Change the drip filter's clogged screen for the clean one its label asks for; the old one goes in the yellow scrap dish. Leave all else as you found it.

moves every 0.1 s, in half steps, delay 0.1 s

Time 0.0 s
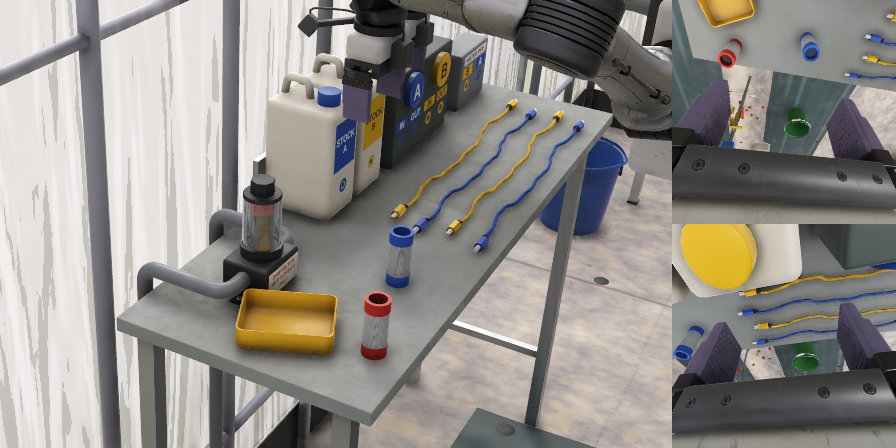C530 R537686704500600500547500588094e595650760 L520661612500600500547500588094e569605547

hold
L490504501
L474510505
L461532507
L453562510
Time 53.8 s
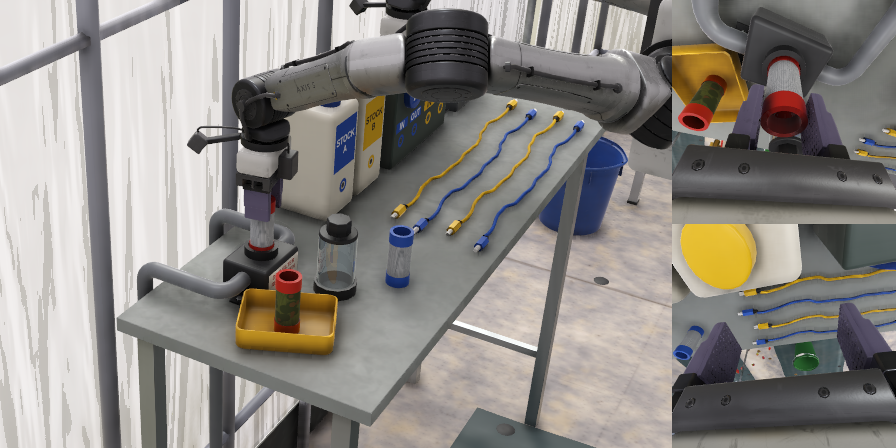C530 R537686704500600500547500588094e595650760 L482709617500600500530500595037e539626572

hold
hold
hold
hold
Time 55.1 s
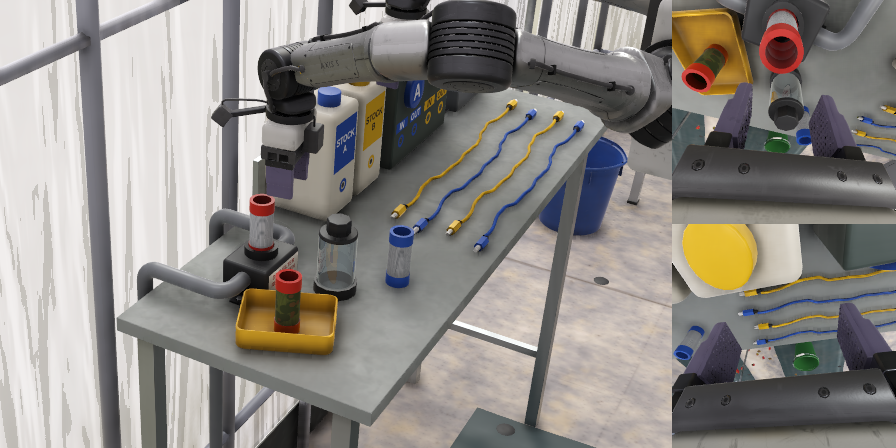C530 R536686704500600500547500588094e595650760 L496697616500600500530500595056e548619559

L578532494
L552524495
L524512499
hold
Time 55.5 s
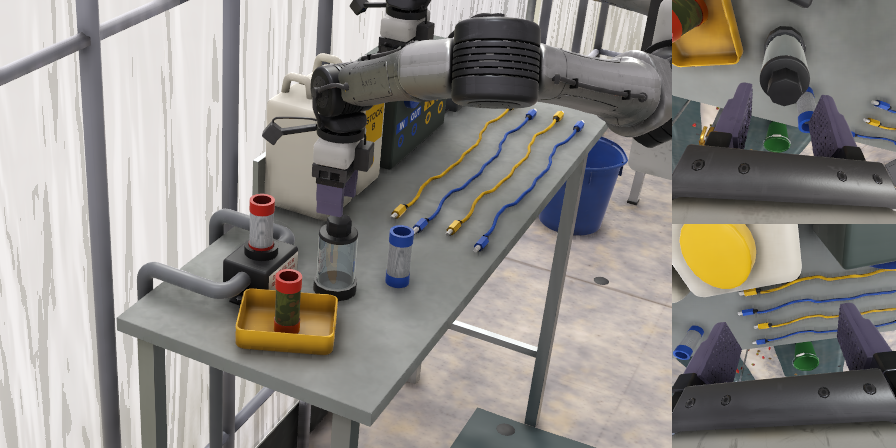C530 R537686704500600500547500588094e595650760 L511703615500600500530500595056e552621554

hold
hold
L500510500500508500500
L500520500500516500500
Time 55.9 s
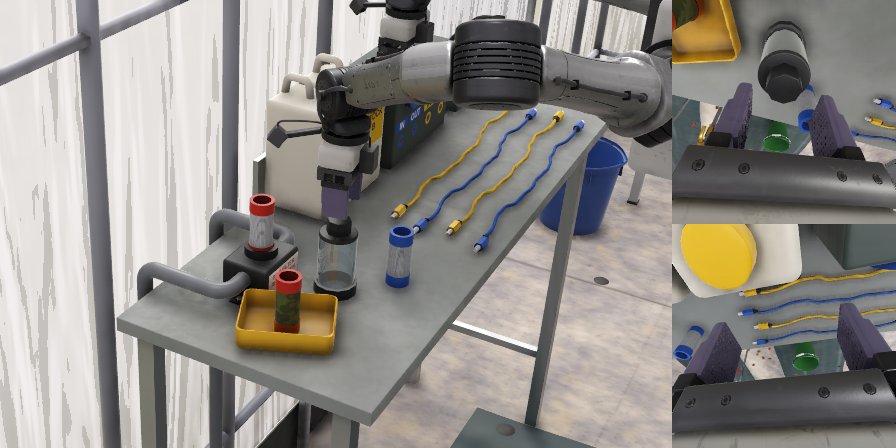C530 R536686704500600500547500588094e595650760 L511704615500600500532500595056e551621554

L500534500500526500500
L498542502500530500500
L498538502500528500500
L500524500500522500500
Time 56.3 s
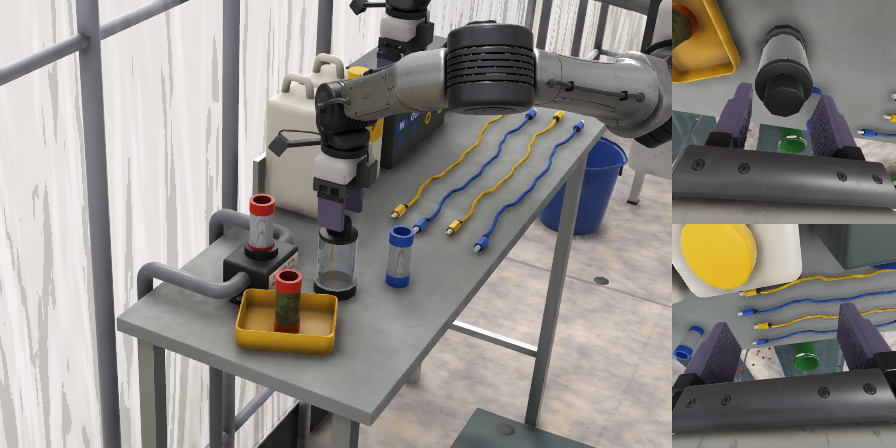C530 R537686704500600500547500588094e595650760 L511711615500600500549500587056e549624556

L500510500
hold
L500500500
L500500500500500500460
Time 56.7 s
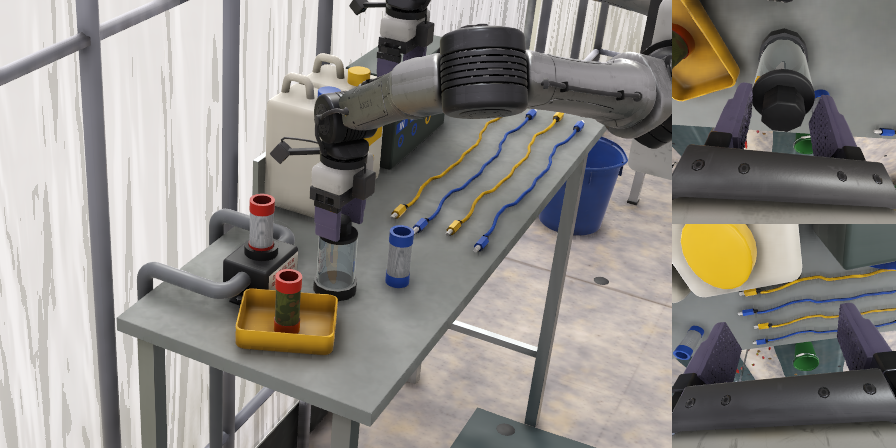C530 R537686704500600500547500588094e595650760 L511713615500600500554500584056e548624556

L500500500500500500460
L500500500500500500460
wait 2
L500500500500500500460
L500500500500500500462
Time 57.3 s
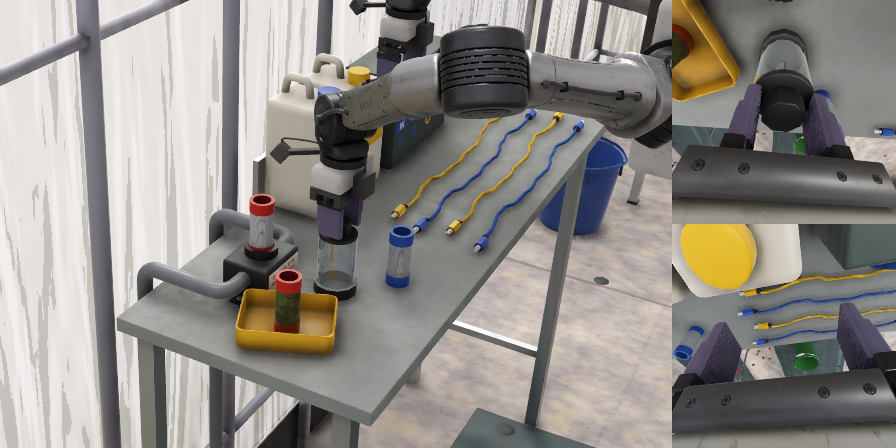C530 R537686704500600500547500588094e595650760 L511713615500600500554500584037e548624556

hold
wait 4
L500484500
L500466500500498500500e512494486
L500436500500484500500e521488479
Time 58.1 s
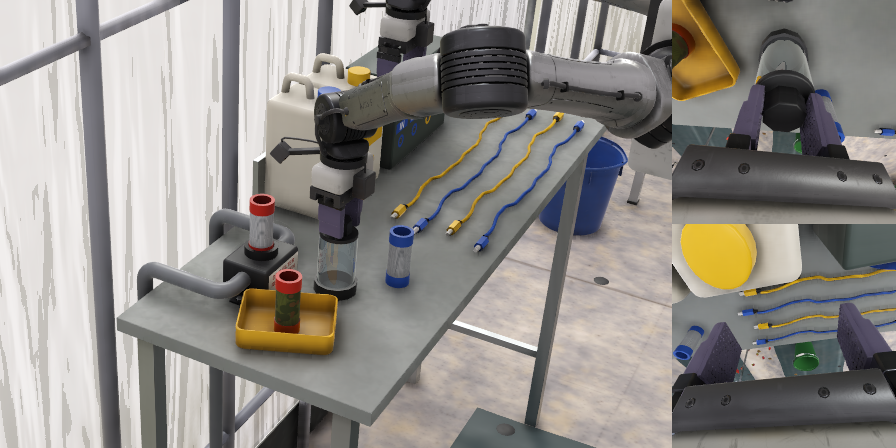C530 R537686704500600500547500588094e595650760 L511711615500600500553500585037e549624555

L498414500500468500500e526476481
L494400501500460500500
L488398502500458500500
L472402502500460500500
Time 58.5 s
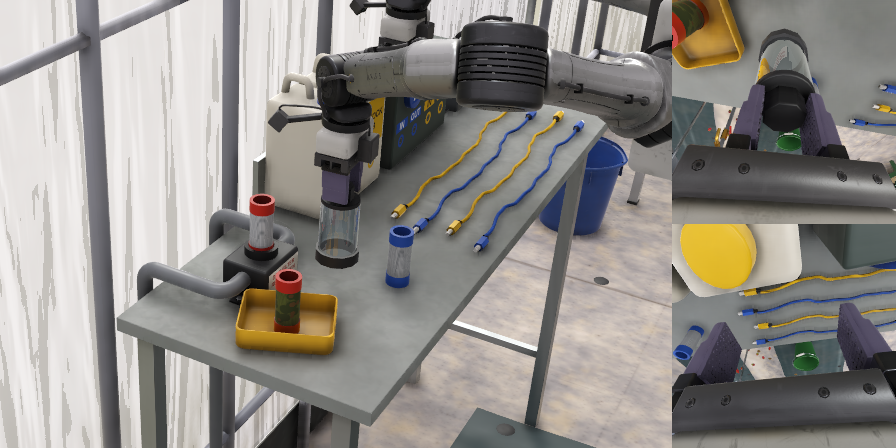C530 R537686704500600500547500588094e595650760 L510690615500600500530500596037e555618552

L454410504500460500500
L432426505500460500500
L418440507500458500500
L408460508500458500500
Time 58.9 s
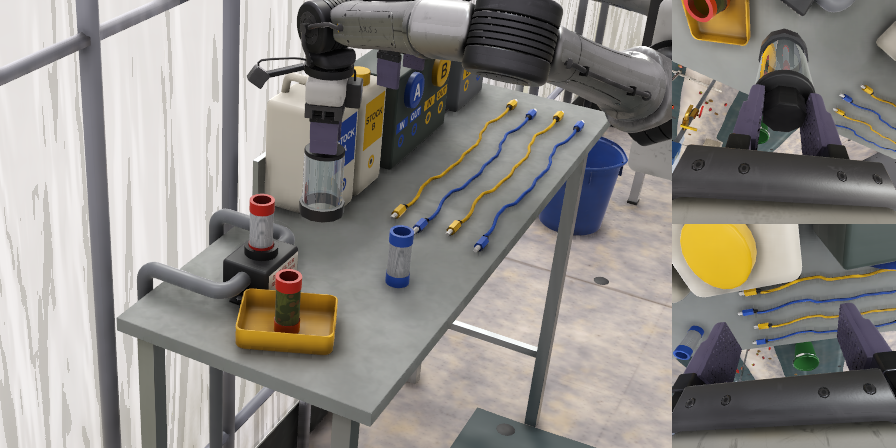C530 R537686704500600500547500588094e595650760 L500676616500600500505500600037e553610560

L410478508500460502500
L430496505500460502500
L456508502498462502500
L478510501498476500500
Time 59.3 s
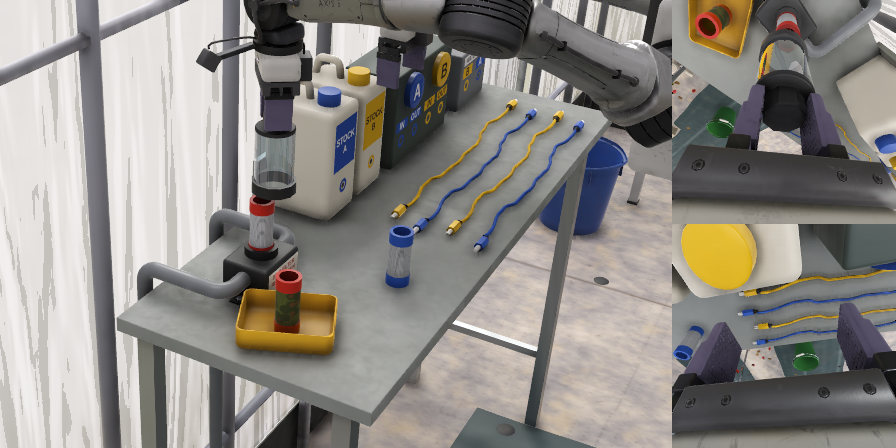C530 R536686704500600500547500588094e595650760 L483672617500600500475500597037e547609570

hold
hold
hold
L502512498500484500500
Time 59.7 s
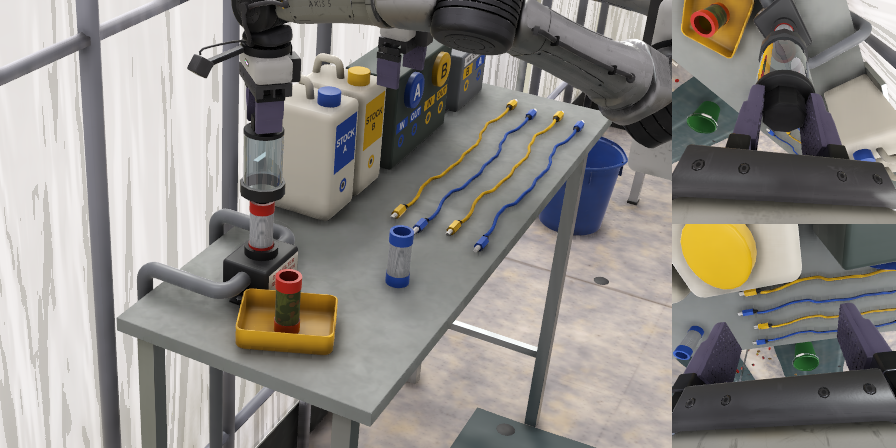C530 R537686704500600500547500588094e595650760 L482673617500600500468500595037e547609571

L500528500500466500500
L500554500500458500500
L502572500500462500500
L502578500500476500500
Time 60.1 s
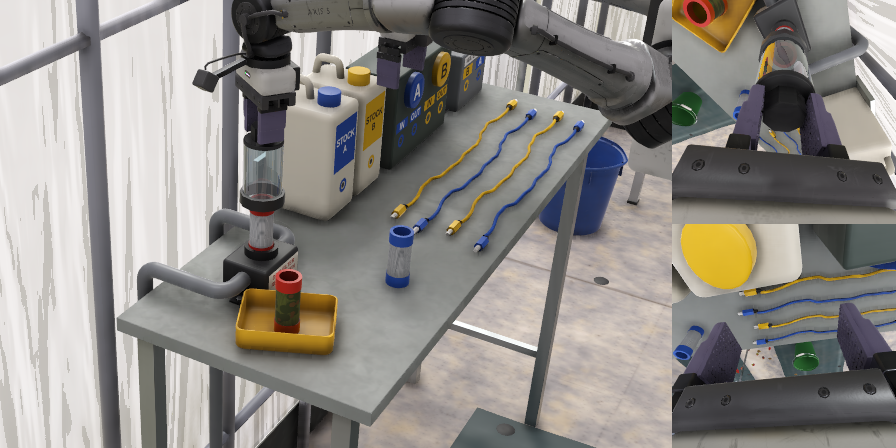C530 R536686704500600500547500588094e595650760 L482683617500600500445501584037e545611573

L502572500
L500554500
L500536498
L500522500
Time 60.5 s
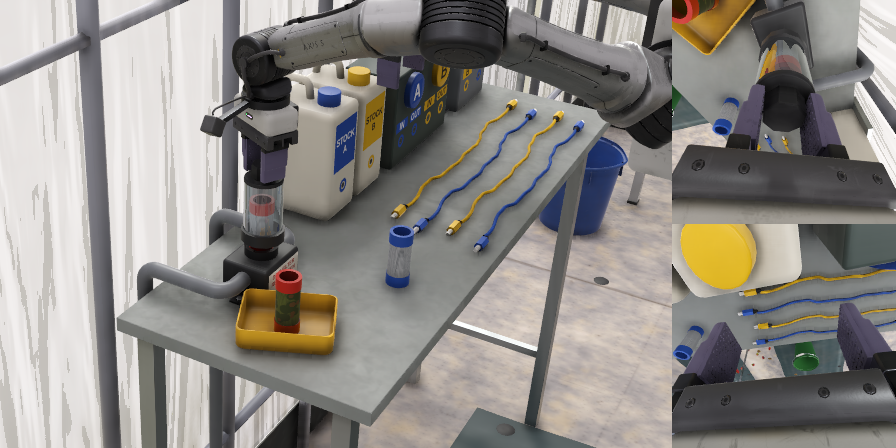C530 R537686704500600500547500588094e595650760 L482694617500600500442500581037e542615574

L500518500
hold
hold
L502514500
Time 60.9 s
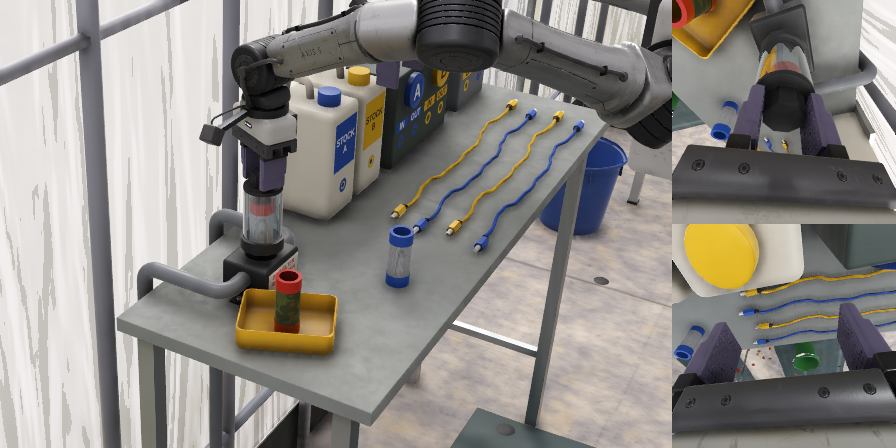C530 R536686704500600500547500588094e595650760 L482695617501600500442501581037e542616574

hold
L502514500500504502500
L502514502500528502500
L502514502500556500500
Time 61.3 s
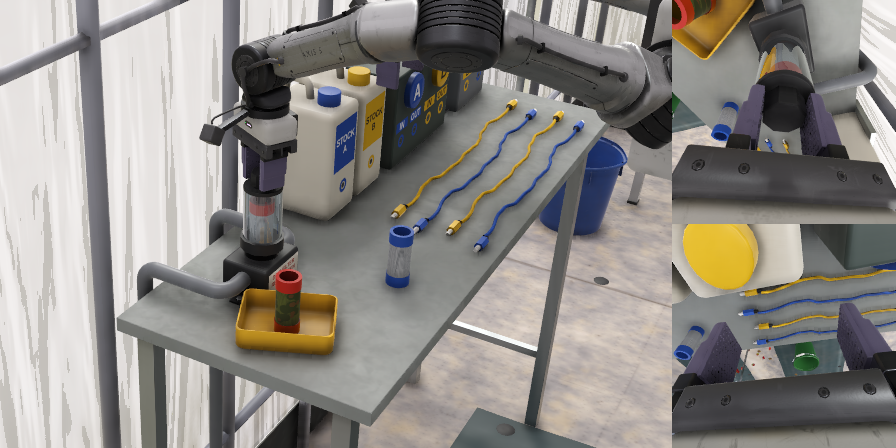C530 R536686704500600500547500588094e595651760 L482695617499600500448500585037e542616573

L502512502500586498500
L502508500500606500500
L502504500500616500500
L502504500500618500500
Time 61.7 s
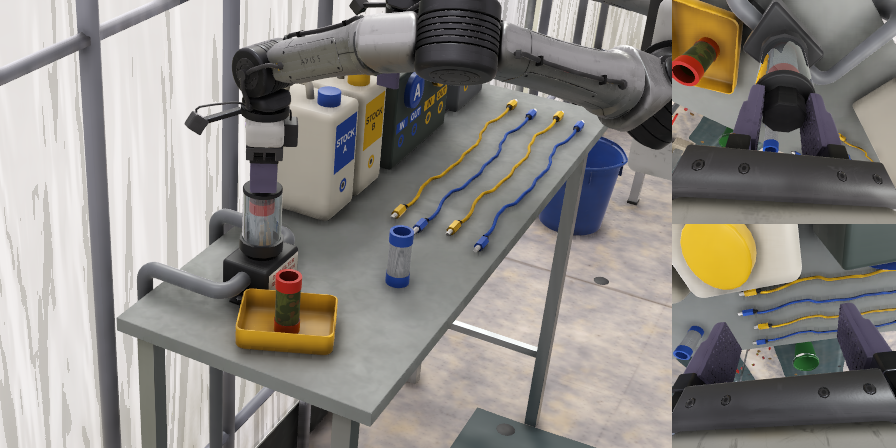C530 R536686704500600500547500588094e595650760 L482697617500600500515500599037e542620570

L502502500500618500500
L502502500500618500500
L502502500500616500500
L502502500500618500500
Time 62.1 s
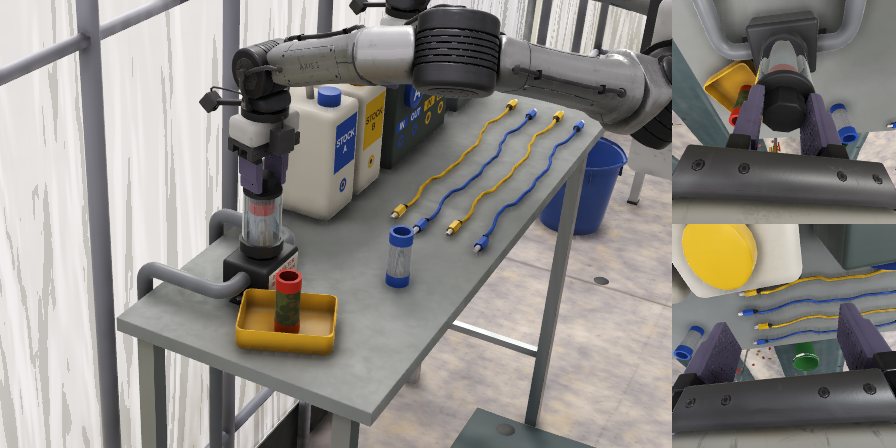C530 R536686704500600500547500588094e595650760 L482697617500600500583500556037e541624568

L502502500500618500500
L502502500500618500500e500500500
L502502500500616500500
L502502500500618500500
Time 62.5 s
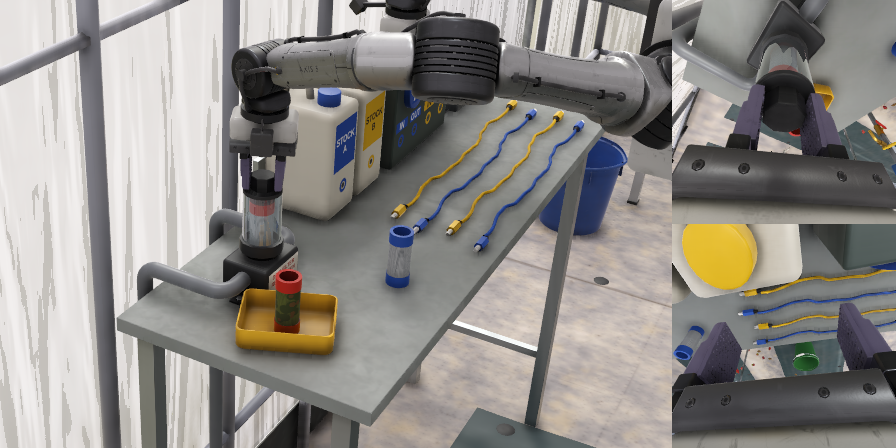C530 R536686704500600500547500588094e595650760 L482697617500600500594500466037e541625567

L502502500500618500500e500498502
L502500500500616500500
L502500500500616500500
L502500500500616500500e500496502
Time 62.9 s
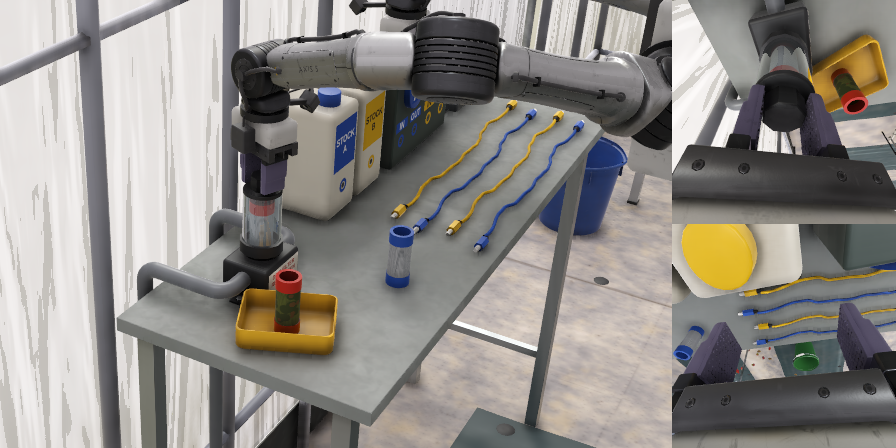C530 R536686704500600500547500588094e595651760 L482697617500600500538500407037e541626567

L502500500500616500500
L502500500500614500500
L502500500500598500500
L502500500500576500513
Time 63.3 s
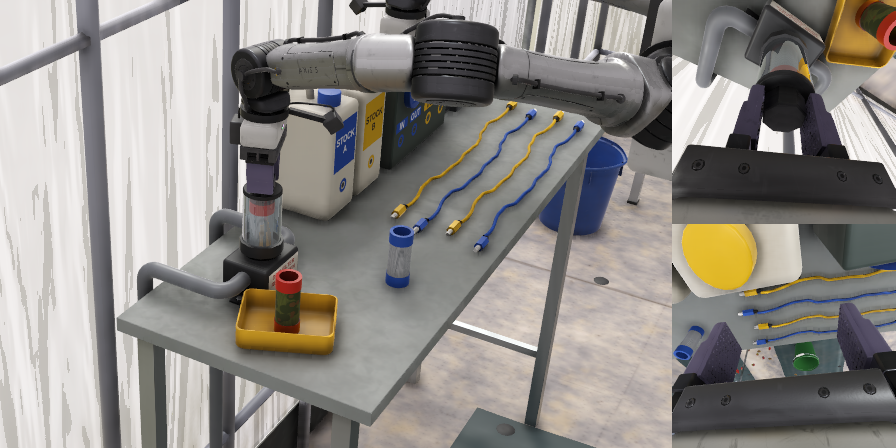C530 R536686704500600500547500588094e595651760 L482697617500600500465500406037e541627567

L502500500500544500500
hold
hold
hold
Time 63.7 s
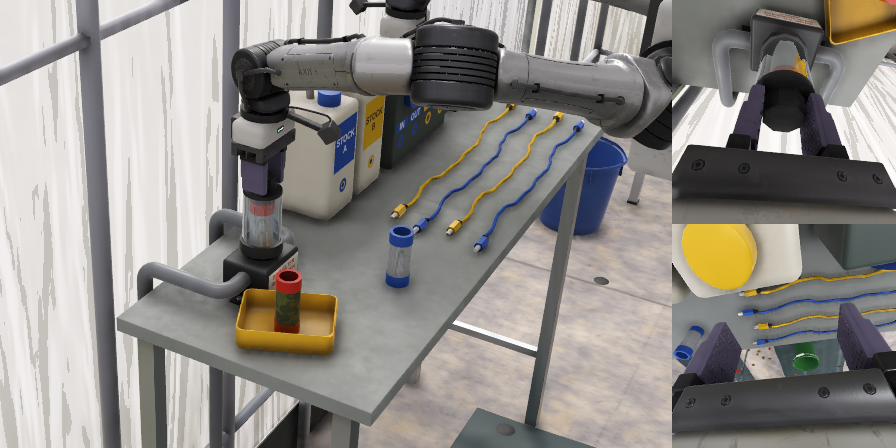C530 R536686704500600500547500588094e595651760 L482697617500600500453500412045e541627566

hold
L498498500
hold
hold
hold
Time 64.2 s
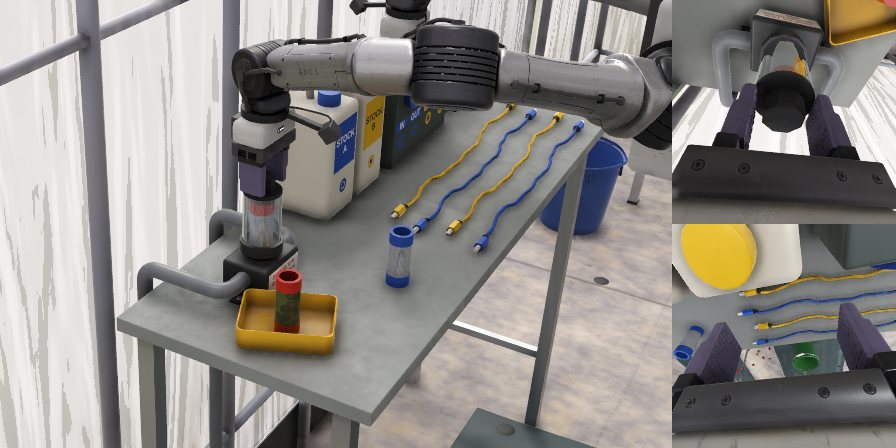C530 R537686704500600500547500588094e595651760 L482697617500600500453500412050e541627566

L500500500500474500500
L500500500500444500500
L500500500500414500500
L500500500500394500500
